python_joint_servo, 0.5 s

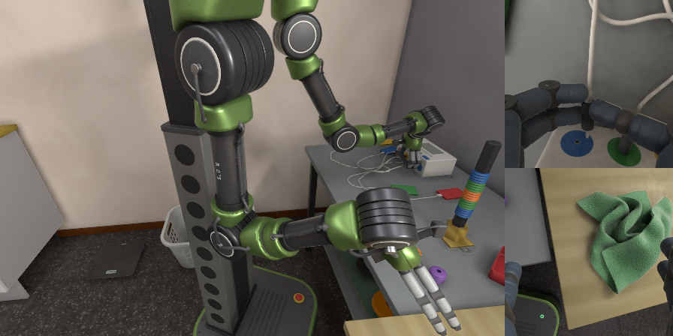R joints 13 -9 136 44 -115 66, 447 -215 172, 55 1 -84, 33 -92 20, 126, tips 0 -75 146, 12 74 147, -12 74 147. L joints 31 22 79 -34 -98 -100, 499 527 36, 2 -12 -99, -46 88 -12, 2, tips 0 9 125, 12 -9 131, -12 -11 131. Torso joints 592. Base. Camera 297 -621 639, -35 79 -50, 92 38 -5
right.servo_j([0.231, -0.158, 2.379, 0.769, -1.999, 1.160])
right.gripper.move(0.126)
right.move_thumb(0.000, -0.075, 0.146)
right.move_index(0.012, 0.074, 0.147)
right.move_middle(-0.012, 0.074, 0.147)
left.servo_j([0.546, 0.387, 1.370, -0.589, -1.715, -1.748])
left.gripper.move(0.002)
left.move_thumb(0.000, 0.009, 0.125)
left.move_index(0.012, -0.009, 0.131)
left.move_middle(-0.012, -0.011, 0.131)
torso.move(0.592)
base.move(0.000, 0.000, 0.000)

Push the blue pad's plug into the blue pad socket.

left.servo_j([0.530, 0.404, 1.316, -0.575, -1.649, -1.767])
left.gripper.move(0.000)
left.move_thumb(0.000, -0.004, 0.117)
left.move_index(0.012, 0.005, 0.122)
left.move_middle(-0.012, 0.004, 0.122)
